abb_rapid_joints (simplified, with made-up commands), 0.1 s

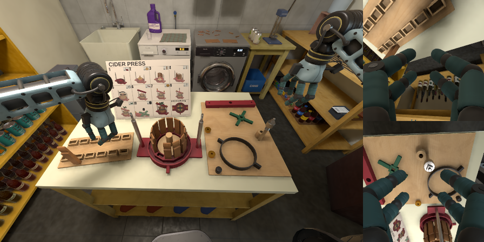R joints 89 65 -68 76 -95 110 19, 499 -449 1104, -1 1 -100, -99 15 1, 45, tips 19 -30 131, 19 30 131, -19 30 131, -19 -30 131. L joints 105 45 -105 102 -86 101 -71, 456 241 1021, -10 29 -95, -60 -78 -18, 19, tips 19 18 131, 19 -18 131, -19 -18 131, -19 18 131. Torso joints 727. Base. Head -6 48. Camera 133 -10 1426, 67 -7 -74, -11 -99 0
T_ROB_R: MoveAbsJ [88.8,64.9,-67.7,76.1,-95.2,110.5,19.2], v10, fine, tool0;
T_ROB_R: g_MoveTo 44.7;
T_ROB_R: Set_thumb [18.6,-30.4,130.6];
T_ROB_R: Set_index [18.6,30.4,131.0];
T_ROB_R: Set_middle [-18.6,29.5,130.8];
T_ROB_R: Set_ring [-18.6,-30.2,131.1];
T_ROB_L: MoveAbsJ [104.9,44.6,-105.3,101.6,-85.6,100.5,-71.0], v10, fine, tool0;
T_ROB_L: g_MoveTo 19.4;
T_ROB_L: Set_thumb [18.6,17.7,131.0];
T_ROB_L: Set_index [18.6,-17.9,131.3];
T_ROB_L: Set_middle [-18.6,-17.7,131.2];
T_ROB_L: Set_ring [-18.6,17.5,131.1];
Set_torso [726.8];
Set_base [0.0,0.0,0.0];
Set_head [-6.3,47.5];

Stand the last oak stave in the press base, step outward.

T_ROB_R: MoveAbsJ [88.7,64.8,-67.7,76.2,-95.3,110.4,19.2], v10, fine, tool0;
T_ROB_R: g_MoveTo 44.6;
T_ROB_R: Set_thumb [18.6,-31.2,130.5];
T_ROB_R: Set_middle [-18.6,29.9,130.8];
T_ROB_R: Set_ring [-18.6,-29.7,131.2];
T_ROB_L: MoveAbsJ [107.8,52.3,-112.1,105.6,-96.8,102.0,-102.1], v400, fine, tool0;
T_ROB_L: g_MoveTo 19.2;
T_ROB_L: Set_thumb [18.6,17.1,130.9];
T_ROB_L: Set_index [18.6,-18.0,131.2];
T_ROB_L: Set_ring [-18.6,17.2,131.3];
